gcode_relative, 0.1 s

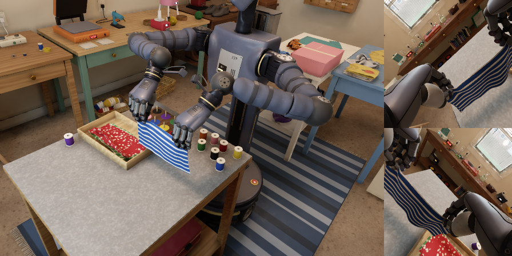R 623 30 976, 14 4 -99, 94 31 14, 0, tips 15 43 122, 20 57 126, 4 56 125, -12 50 122, -27 52 110. L 616 208 978, 14 -2 -99, -98 13 -14, 0, tips 16 -45 122, 21 -58 125, 4 -56 124, -13 -52 122, -27 -53 109. Base. Camera 1101 669 1525, -61 -53 -59, -69 72 7

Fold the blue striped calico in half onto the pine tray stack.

T1 G91 G1 X-4.5 Y-8.4 Z1.9 A0.0 B-0.1 C0.5 S0.0
T2 G91 G1 X-5.4 Y-8.8 Z2.3 A0.0 B0.0 C0.5 S0.0
